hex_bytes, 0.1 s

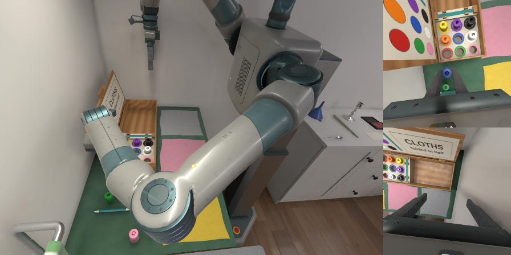R -170 419 1000, 0 100 0, -13 0 99, 128. L -232 614 473, -3 98 21, 99 1 13, 30. Camera 1546, 8 65 76, 99 -12 0

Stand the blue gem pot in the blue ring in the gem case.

8008008008008008000008DB86B834800800800CF8
